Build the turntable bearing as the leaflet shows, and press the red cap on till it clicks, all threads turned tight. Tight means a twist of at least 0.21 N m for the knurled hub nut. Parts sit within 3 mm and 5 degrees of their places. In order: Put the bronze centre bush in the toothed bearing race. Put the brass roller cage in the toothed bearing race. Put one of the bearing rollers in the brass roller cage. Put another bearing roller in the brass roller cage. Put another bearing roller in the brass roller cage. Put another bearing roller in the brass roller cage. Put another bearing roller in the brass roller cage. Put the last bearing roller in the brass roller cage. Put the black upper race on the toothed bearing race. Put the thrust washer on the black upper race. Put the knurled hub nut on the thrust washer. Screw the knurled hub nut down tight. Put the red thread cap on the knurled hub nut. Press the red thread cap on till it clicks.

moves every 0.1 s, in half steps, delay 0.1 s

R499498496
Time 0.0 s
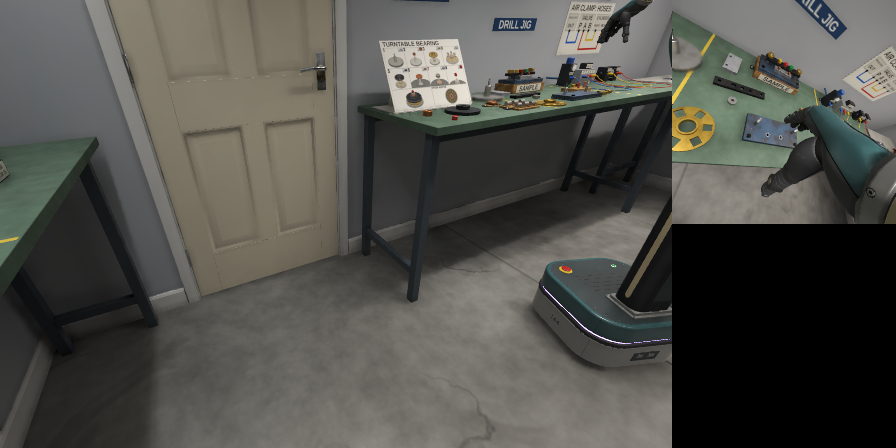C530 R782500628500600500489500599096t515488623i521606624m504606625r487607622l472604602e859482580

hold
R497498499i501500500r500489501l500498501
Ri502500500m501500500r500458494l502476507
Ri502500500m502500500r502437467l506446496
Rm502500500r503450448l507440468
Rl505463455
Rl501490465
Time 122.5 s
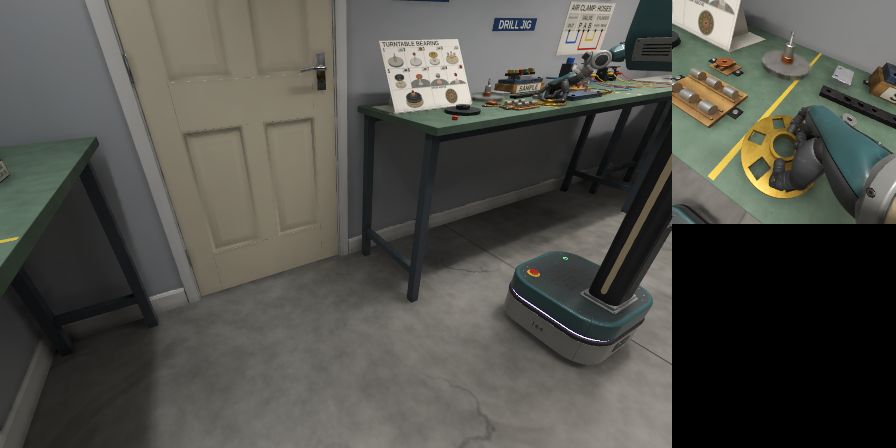C530 R736560627467591474439500579026t517518607i516576607m506544568r491540561l479540555e837489586

R496480500
R493456503i504479491m500500497r499501498l500501498
R473428514
R457416527
R436424541t502518493i503481492m500501499r500501499l500501499
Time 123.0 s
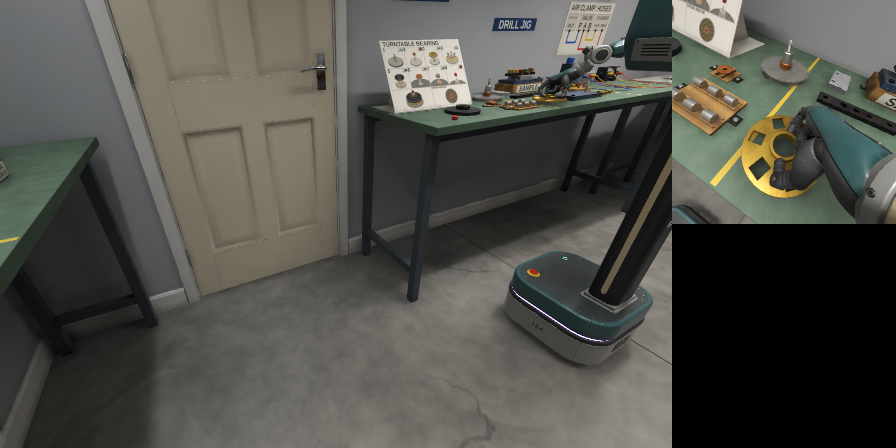C530 R734554628467591474439500579026t516519608i517576608m506544564r490540557l479541552e837488586

R426440552500498500500t501517494i502482493
R419454556t501516494i502483493r500502499
R417460557501498502500i503483494e428504559
R417464557t501515494i503484494e421498558
R417464557e419498552
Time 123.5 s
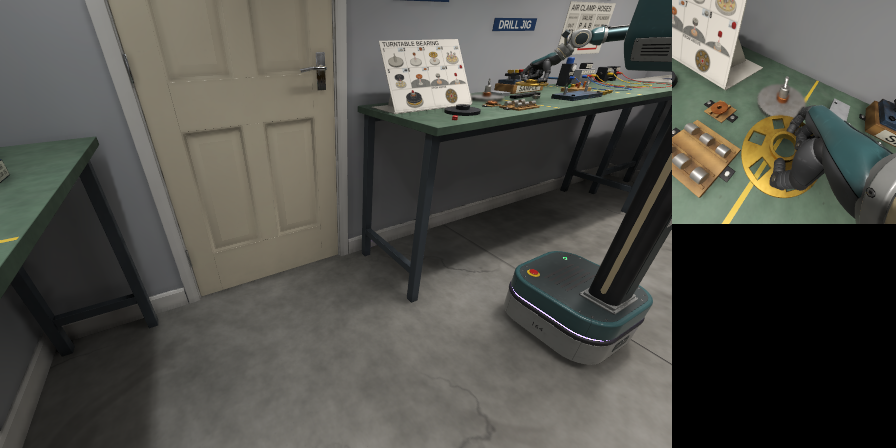C530 R715540642467590473438500578026t516519608i516576608m506545563r490542556l478542551e822490601

R417464557502498499500e412496550
R417464557
R419466556t501514495
R419464556
R427470551
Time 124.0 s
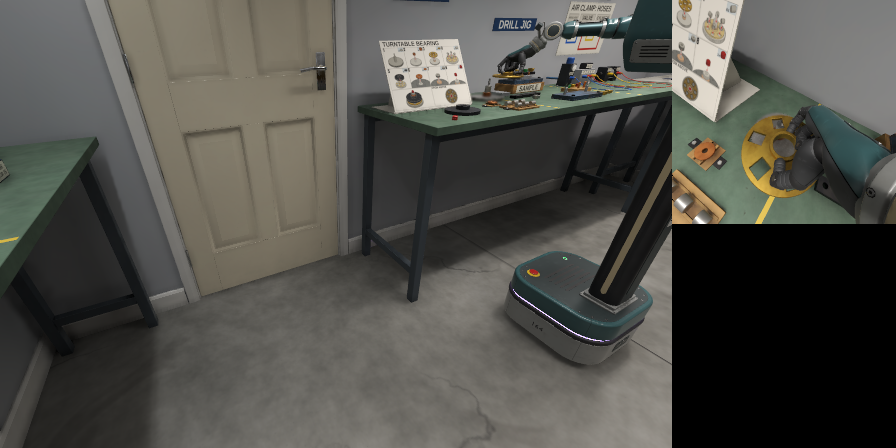C530 R694532657467591473436500577026t516519608i516576608m506545563r490542556l478542551e800489613

R437476543501498502500
R459494528t502519493i503480492
R479510512t502520492i503479491
R494512502
hold
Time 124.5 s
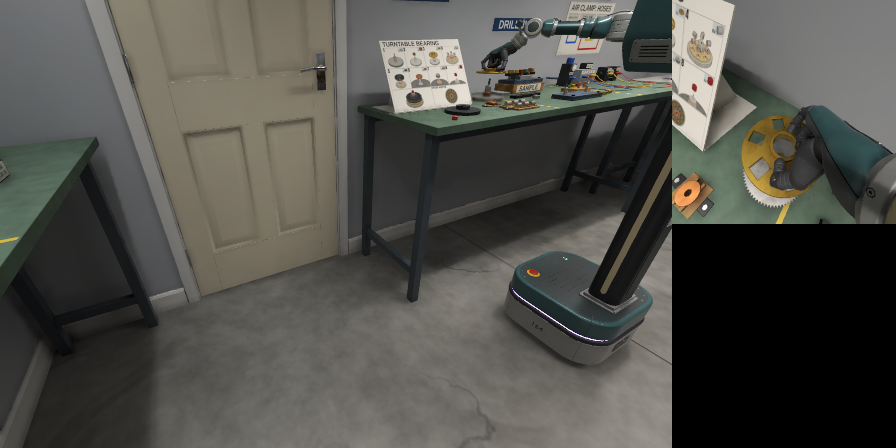C530 R680530667467590472435500576026t516519607i516576608m506545563r490542556l478542551e783489617

hold
Rt502518493i503481492
Rt502516494i503483493
Ri503483494
Rt501515494
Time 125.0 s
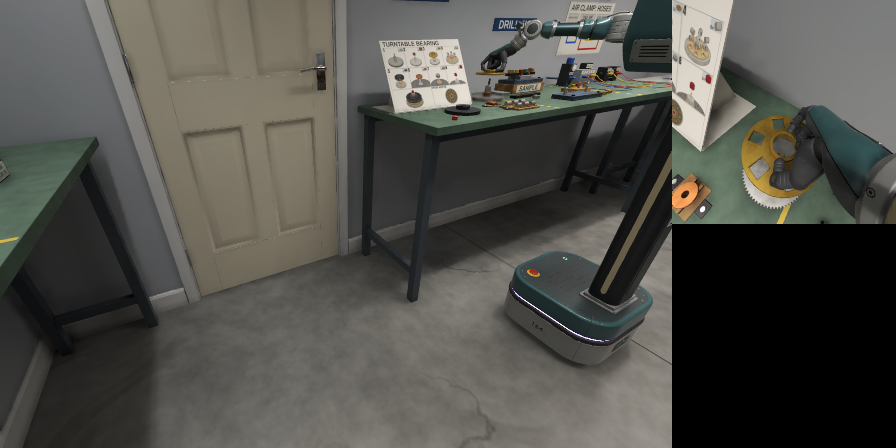C530 R680531667467590473436500577026t517519608i516576608m506545563r490542556l478542551e783490617

Ri503484494
hold
Rt501514495
hold
R501498497
R503510497e499504498
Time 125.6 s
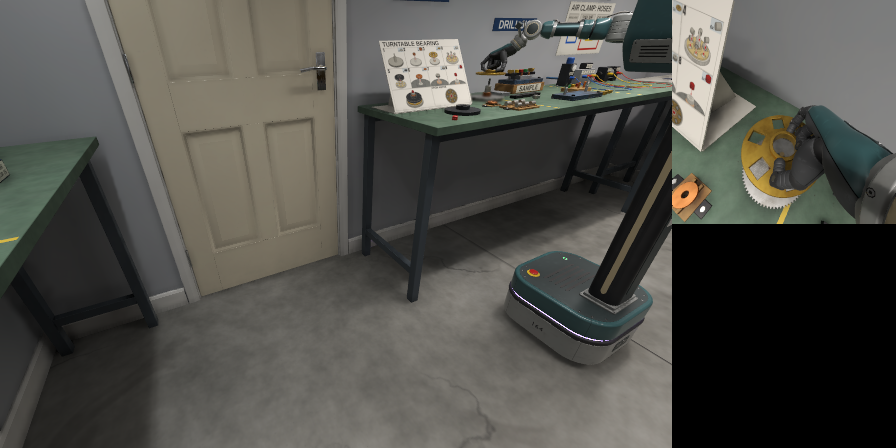C530 R680531667467590473436500577026t517519608i516576608m506545563r490542556l478542551e783490617

R504526494e501510497
R502540495e497516499
R500548496e497526497
R501548497e493526498
R501548497e494526496
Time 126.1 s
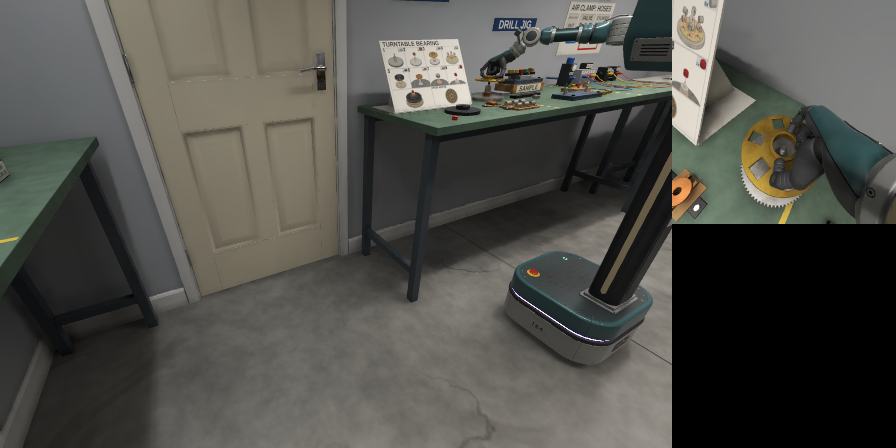C530 R681541667467590473436500577026t516519608i517576608m506545563r490542556l478542551e783494616

R500542496e489522500
R499534496e492520497
R499516496e493512498
Re494504500
R499494496502500499500
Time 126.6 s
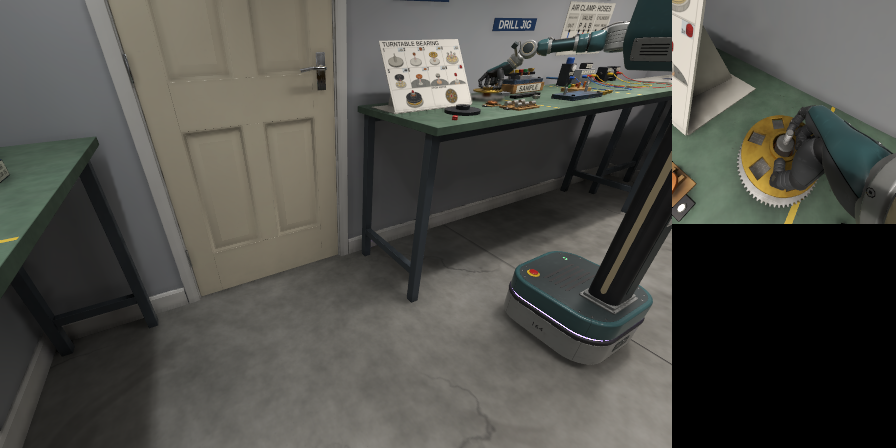C530 R681550667467590473436500577026t516519608i517576608m506545563r490542556l478542551e782498616

hold
hold
hold
R501498497
R501502497500498500500
R499506498
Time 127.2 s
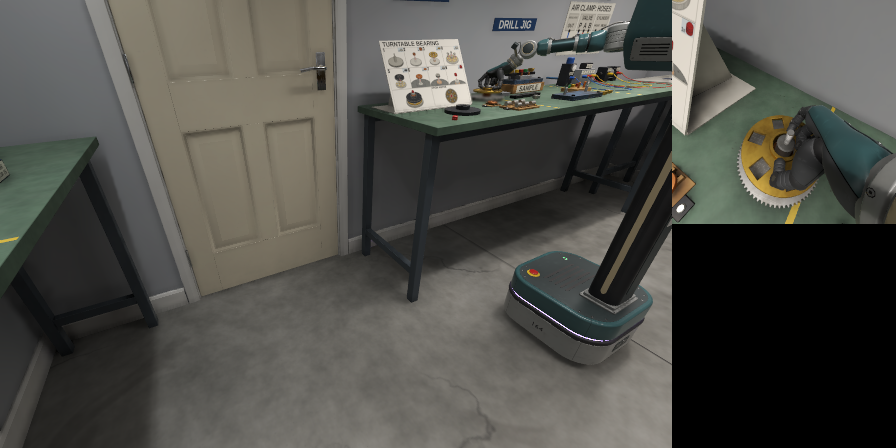C530 R681550667467591473436500577026t516519608i517576608m506545563r490542556l478542551e782498616

R499508496
R500508496
R501510497t502517494i502482493
R499508498t503520492i503479491
R499506496
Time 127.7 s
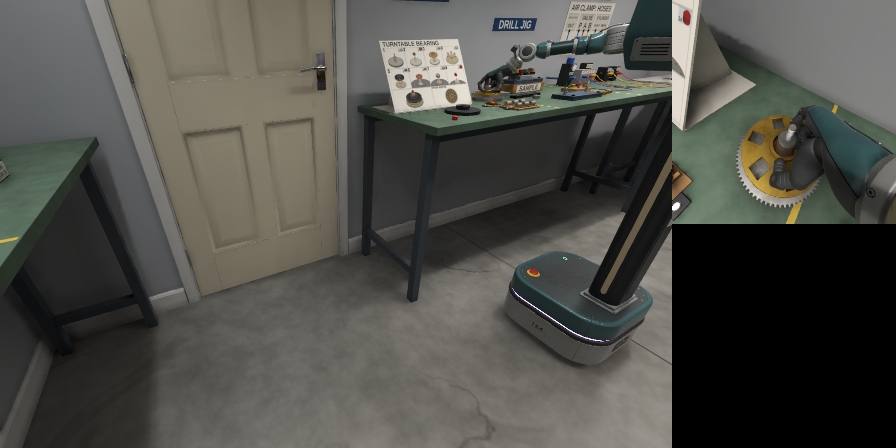C530 R681554667468591472435500576026t517519607i516576608m506545563r490542556l478542551e781500615

R500504496t502521492
R500506496t501518493i503481493
R499506498
R499508498t501516494i503483494
R500510496t501515494
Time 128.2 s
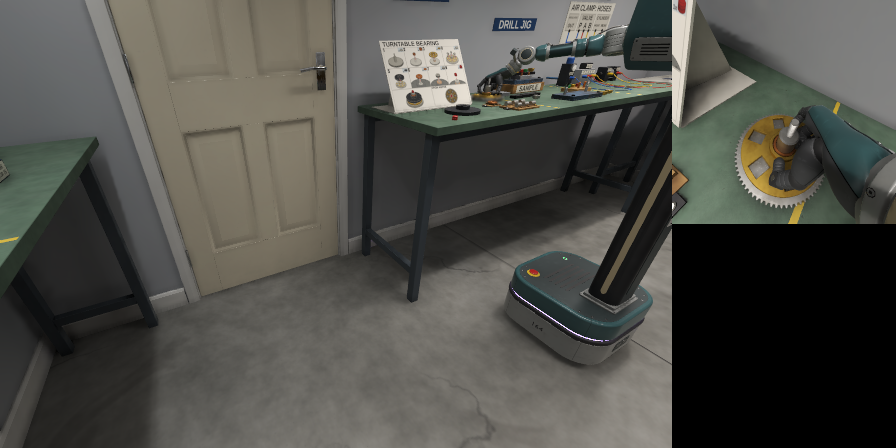C530 R681556667467590473435499576026t518519608i516576608m506545563r490542556l478542551e781501615

R500514496i503484494
R499518496
R499496498t500517494i503482493
Ri502481493
R499496496500500500500
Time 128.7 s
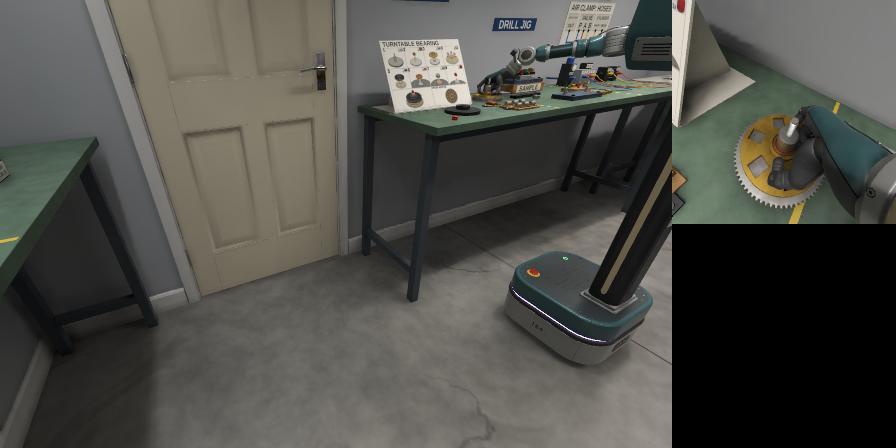C530 R681556667468591473435500576026t518519607i517576608m506545563r490542556l478542551e780502615

Rt500518494
hold
hold
R501494497t500519493i503480493
hold
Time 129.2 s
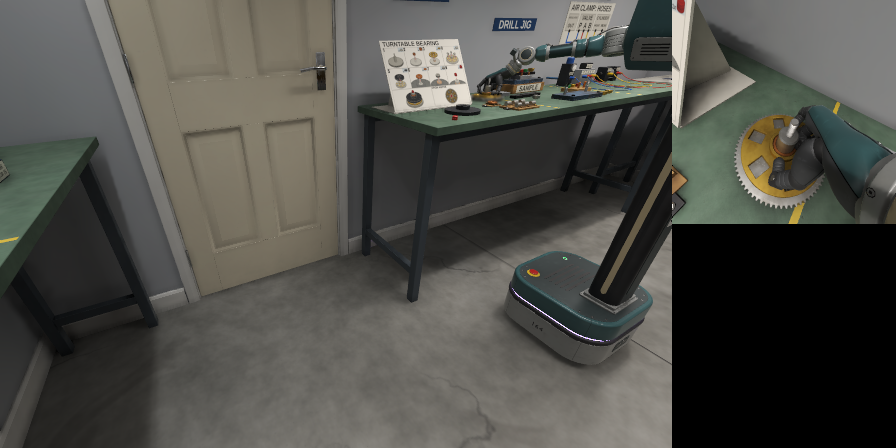C530 R681556667467590473435499576026t518519607i516576608m506545563r490542556l478542551e781502615

hold
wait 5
R499498496t501515495i503484495
Rt500505499i501494499
Rt500499500i500501500
Rt500499500
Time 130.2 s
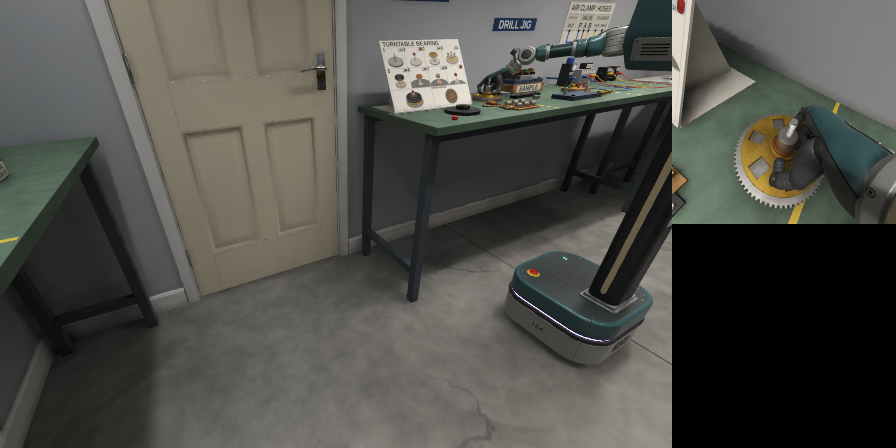C530 R681556667467590473435499576027t517519607i516576608m506545563r490542556l478542551e781502615

Rt500499500i500502500
Rt499498500i499502501
R499500496t499494502i499504505m500500502r500499501l500499501
Rt499495502i499504505m500499506r500497503l501497503
Rt499498501i499504504r500498506l500498505
R500504496
R499502496i499504502m500500503r500500503l500500502
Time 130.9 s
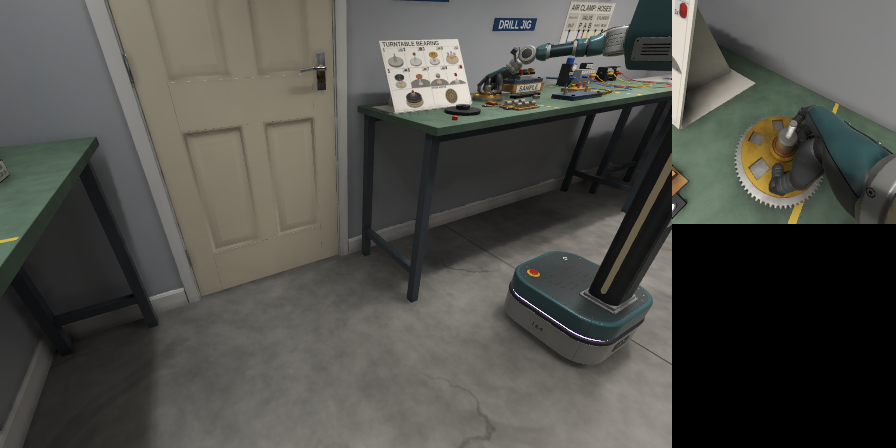C530 R681555667467590473435499576034t516512609i515580612m506544567r490540559l479539554e781501615

R499500496i499505501m500500504r500500502l501500502
R498498494m500500505r500500502
R498488494m500501506r500500502
R498476494m500501507r500500502l500500502
R498462494i500498498m500501506r500500502
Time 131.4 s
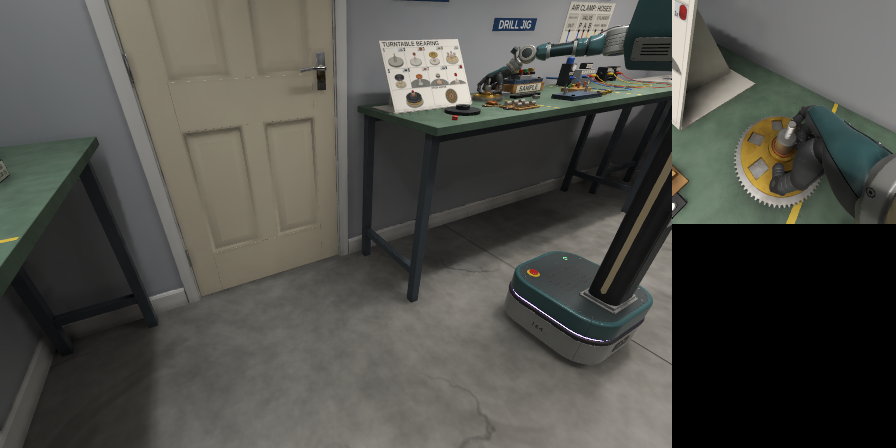C530 R681554667467590473435499576036t515513609i514584614m506543573r490540564l479539557e781501615

R497456493i501496497l500500502
R497454493m500500502
R498464494499500498500m500500499
R501480497m500499496
R499492498
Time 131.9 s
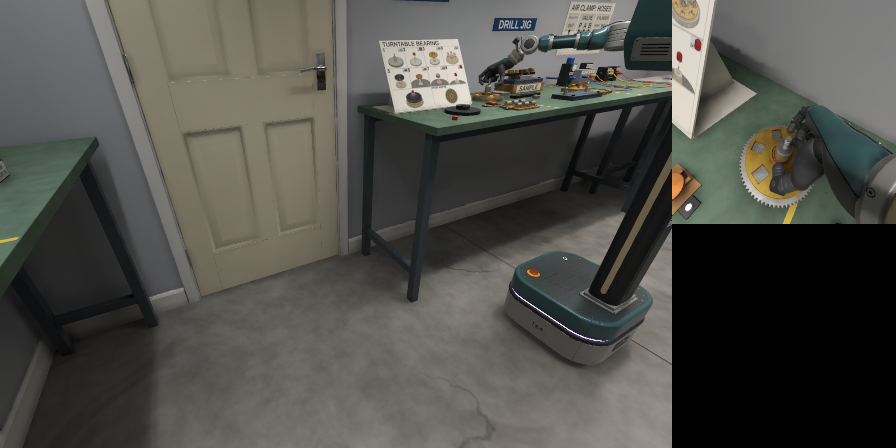C530 R681544667467590473435500576035t515513609i515581611m506544578r490540566l479539560e782496616

hold
Rm500500499
hold
Rt500499504i499503505
Rt502493510i499511511
Rt500484514i499519513
Rt500479510i501517508
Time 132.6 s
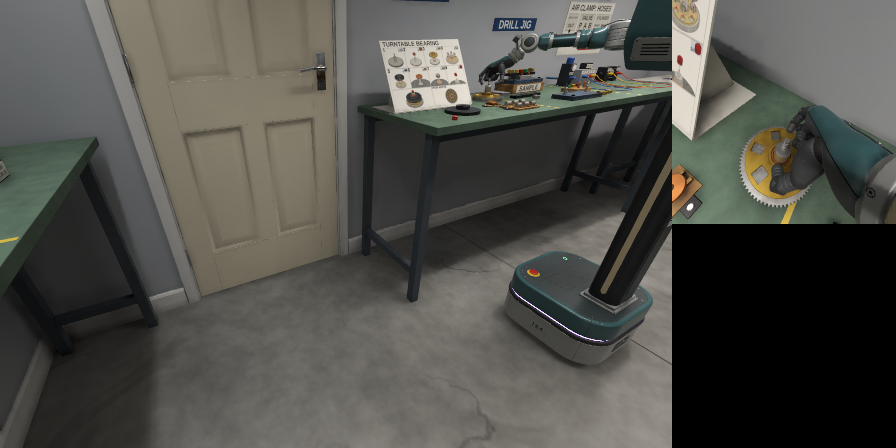C530 R681544667467590472435500576039t516511614i514586617m506544575r490540566l479539560e782496616

Rt501483503i501511501
Rt500492500
Rt499496499
hold
hold
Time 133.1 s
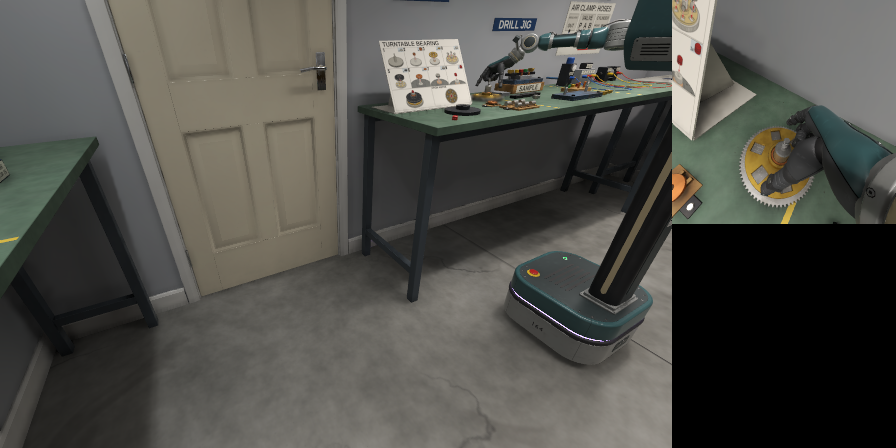C530 R681544667467590472435500576072t515488623i515605624m506544575r490540566l479539560e782496616

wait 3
R500476496
R502452493
R509430477504502499500e522462502
R515430456505504496500t500503501i500492502e540458498
R529452429506506493500t500508502i500486502e557464491
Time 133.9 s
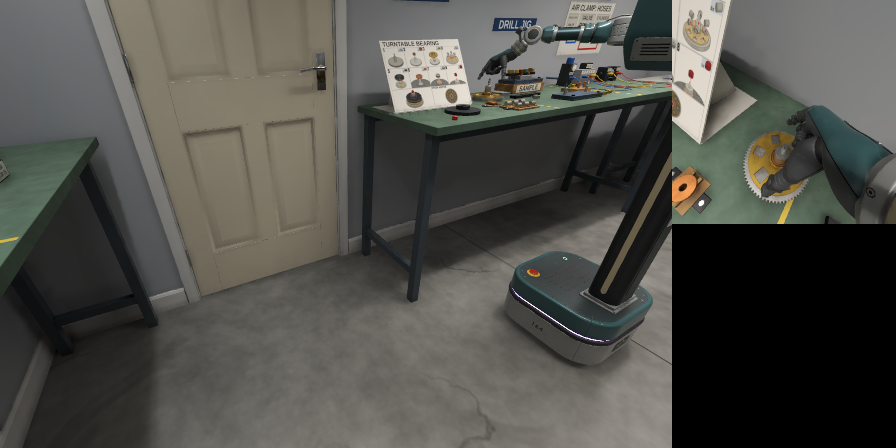C530 R682534664468591474436499577072t515487623i515605624m506544575r490540566l479539560e784492616

R536488409507506489500t500511501i500484501e562474487
R539514400510508486500t500512501i500488500e554488486
R536524397513510482500t500510500i500490500e546492487
R532526398513512482500t500511500i500488500
R532532398514514480500t500510500i500489500
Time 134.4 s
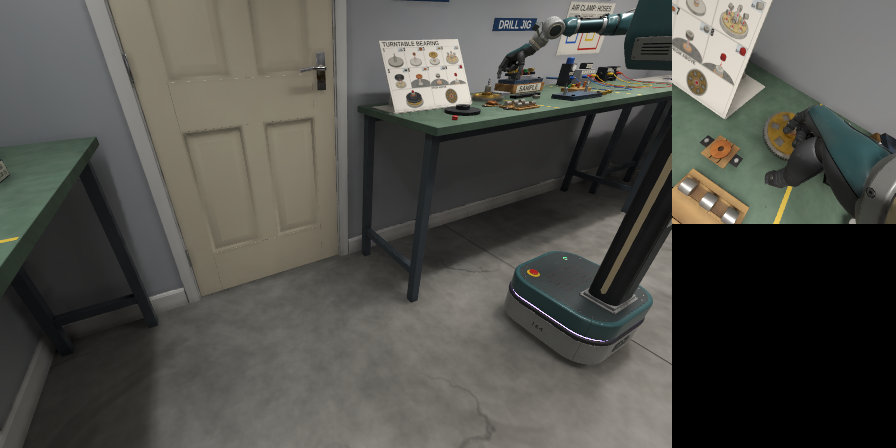C530 R693535639478596486443499582042t515505625i515581626m506544575r490540566l479539560e800486613

R530532399513514478500t500510500i500488500
R527538402514514475500t500509500i500495500
R517538425512514474500t500509500i500495500
R505536451510514477500t500510500
R498536477507508485500t500503499i500493499m500500499
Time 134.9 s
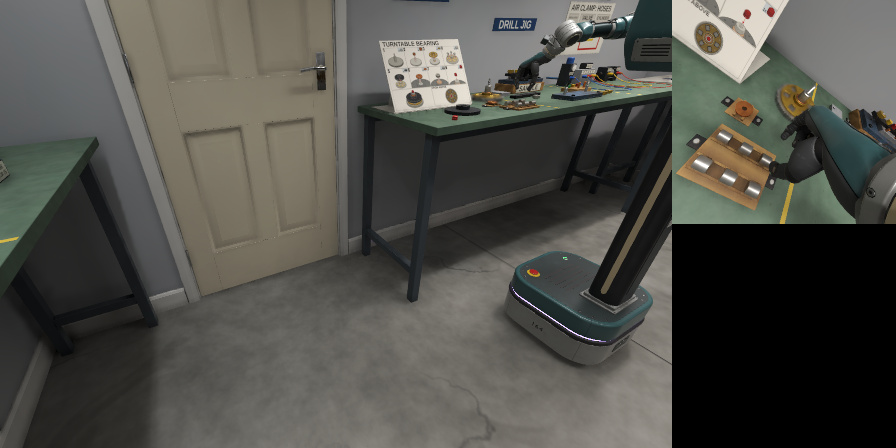C530 R699543621494600498452499588024t515518625i515571626m506543574r490540566l479539560e797488614

R498534490503504492500t501514497i502483496m500500497r500501498l500500498e478510504
R500522496t500501500i500499500m500500501r500500501l501500500
R499508496t499500501i499506501m500500501r500500501
Rl500500501
Rt500499500
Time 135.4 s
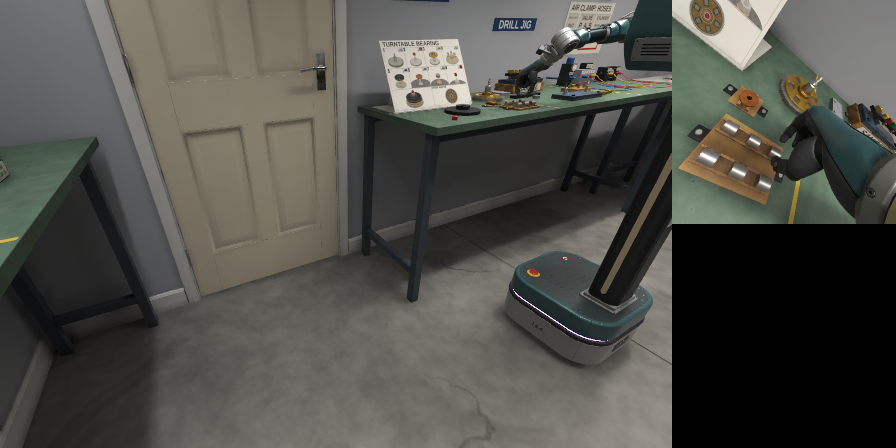C530 R699549619499600500455500589016t515524625i515567625m506543574r490540566l479539560e792490615

hold
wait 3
R501500497
R502504499
R504508499499500498500
R504510499
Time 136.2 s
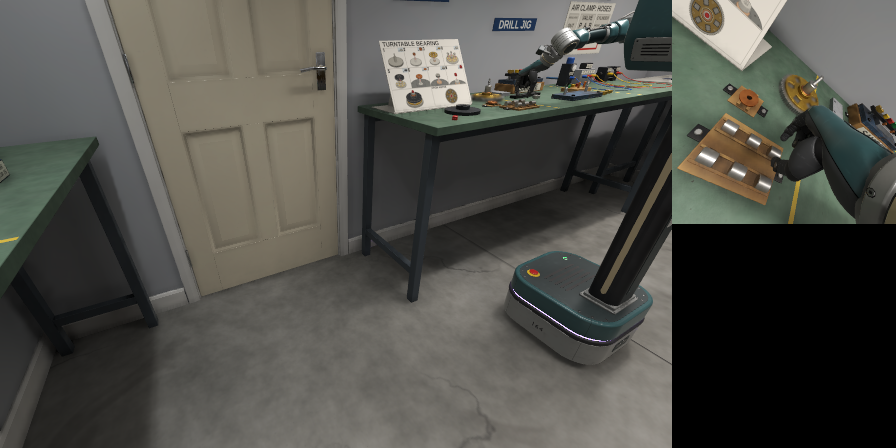C530 R699550619500600500455500589017t515524624i515569625m506543574r490540566l478539560e792490615

R504510499
R501510497
R501510497
R499510496
R499510498
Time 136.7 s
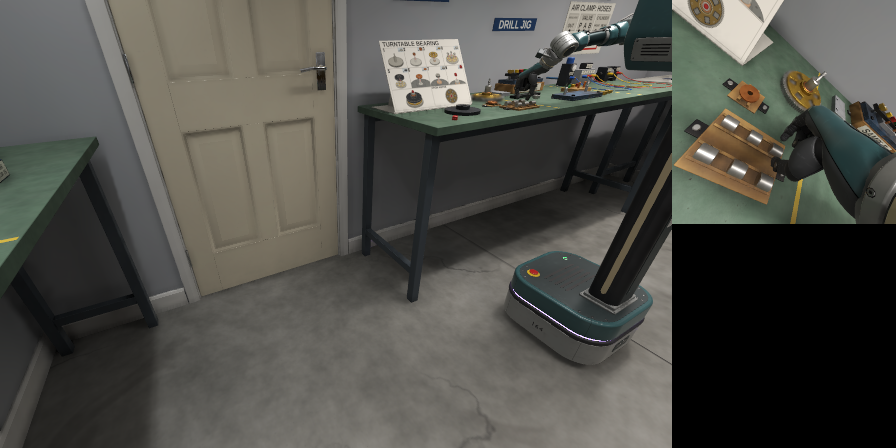C530 R700552619500600500455500589017t515524624i515569625m506543574r490540566l478539560e792491615

R499510496
R499510498
R499510496
R499510496
R499510496
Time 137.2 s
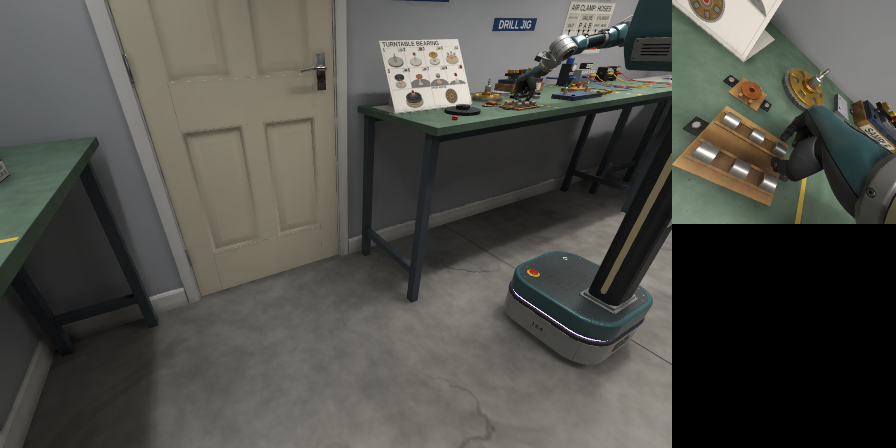C530 R700555619500600500455500589017t515524624i515569625m506543574r490540566l478539560e792493615

R499510498
R499510498502500499500
R499500498500500500500
hold
hold
